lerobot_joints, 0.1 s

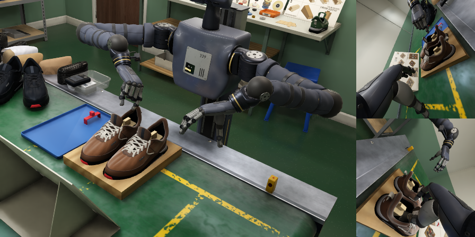R joints 91 45 -79 118 87 -54 -21, 486 -37 964, 41 7 -91, -1 100 7, 25, tips 15 19 125, 15 74 125, 6 44 70, -10 40 61, -22 39 56. L joints 81 79 -63 110 108 -57 -44, 521 302 1003, 40 -2 -92, -37 91 -18, 96, tips 15 12 123, 21 -106 124, 4 -106 125, -13 -107 122, -28 -104 102. Torso joints 579. Base. Camera 1322 759 1608, -71 -49 -51, -61 79 9
{"right_j1.pos": 90.6, "right_j2.pos": 44.7, "right_j3.pos": -79.1, "right_j4.pos": 118.2, "right_j5.pos": 86.8, "right_j6.pos": -53.7, "right_j7.pos": -21.4, "right_grip.pos": 26, "right_thumb_x.pos": 14.8, "right_thumb_y.pos": 19.3, "right_thumb_z.pos": 124.5, "right_index_x.pos": 15.3, "right_index_y.pos": 74.3, "right_index_z.pos": 125.4, "right_middle_x.pos": 6.1, "right_middle_y.pos": 44.1, "right_middle_z.pos": 69.5, "right_ring_x.pos": -9.8, "right_ring_y.pos": 39.9, "right_ring_z.pos": 61.4, "right_little_x.pos": -21.7, "right_little_y.pos": 39.2, "right_little_z.pos": 55.9, "left_j1.pos": 80.9, "left_j2.pos": 78.5, "left_j3.pos": -63.5, "left_j4.pos": 109.8, "left_j5.pos": 108.0, "left_j6.pos": -57.2, "left_j7.pos": -43.9, "left_grip.pos": 100, "left_thumb_x.pos": 14.9, "left_thumb_y.pos": 12.4, "left_thumb_z.pos": 122.6, "left_index_x.pos": 21.4, "left_index_y.pos": -105.7, "left_index_z.pos": 124.0, "left_middle_x.pos": 4.4, "left_middle_y.pos": -106.0, "left_middle_z.pos": 125.3, "left_ring_x.pos": -12.5, "left_ring_y.pos": -107.1, "left_ring_z.pos": 121.8, "left_little_x.pos": -27.8, "left_little_y.pos": -104.0, "left_little_z.pos": 102.4, "t1.pos": 579.1, "forward.pos": 0.0, "left.pos": 0.0, "turn_left.pos": 0.0}

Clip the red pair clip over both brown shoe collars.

{"right_j1.pos": 92.5, "right_j2.pos": 46.3, "right_j3.pos": -79.1, "right_j4.pos": 121.1, "right_j5.pos": 82.0, "right_j6.pos": -56.0, "right_j7.pos": -10.8, "right_grip.pos": 27, "right_thumb_x.pos": 15.0, "right_thumb_y.pos": 19.0, "right_thumb_z.pos": 124.5, "right_index_x.pos": 14.9, "right_index_y.pos": 73.8, "right_index_z.pos": 125.4, "right_middle_x.pos": 5.8, "right_middle_y.pos": 43.9, "right_middle_z.pos": 73.7, "right_ring_x.pos": -9.9, "right_ring_y.pos": 39.2, "right_ring_z.pos": 64.4, "right_little_x.pos": -21.4, "right_little_y.pos": 39.5, "right_little_z.pos": 57.4, "left_j1.pos": 80.9, "left_j2.pos": 78.5, "left_j3.pos": -63.5, "left_j4.pos": 109.8, "left_j5.pos": 108.0, "left_j6.pos": -57.2, "left_j7.pos": -44.0, "left_grip.pos": 100, "left_thumb_x.pos": 15.6, "left_thumb_y.pos": 11.6, "left_thumb_z.pos": 123.4, "left_index_x.pos": 21.4, "left_index_y.pos": -106.0, "left_index_z.pos": 124.0, "left_middle_x.pos": 4.4, "left_middle_y.pos": -106.0, "left_middle_z.pos": 125.3, "left_ring_x.pos": -12.5, "left_ring_y.pos": -107.3, "left_ring_z.pos": 121.8, "left_little_x.pos": -27.7, "left_little_y.pos": -104.5, "left_little_z.pos": 102.2, "t1.pos": 579.0, "forward.pos": -0.1, "left.pos": 0.0, "turn_left.pos": 0.0}
